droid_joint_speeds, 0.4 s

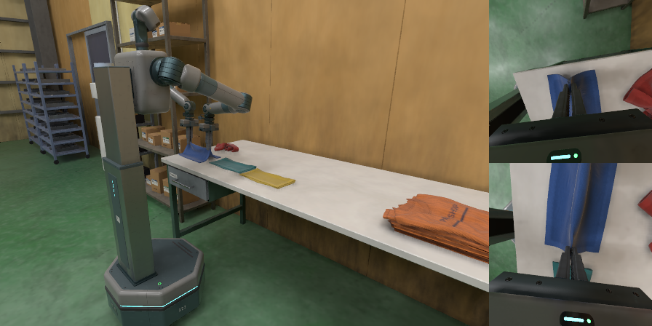R joints 68 11 -98 99 -109 81 1, 470 48 882, -8 0 -100, 100 0 -8, 4. L joints 84 48 -121 115 74 -62 -20, 469 278 883, -8 0 -100, 100 0 -8, 7. Torso joints 853. Base. Camera -644 -1474 1356, 66 69 -30, 72 -69 -1

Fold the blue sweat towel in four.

[0.07, 0.02, 0.13, 0.06, 0.34, 0.13, -0.02, 1.00, 0.16, 0.04, 0.03, 0.08, 0.37, -0.19, -0.12, 0.96, 0.002, 0.000, 0.000, 0.000]
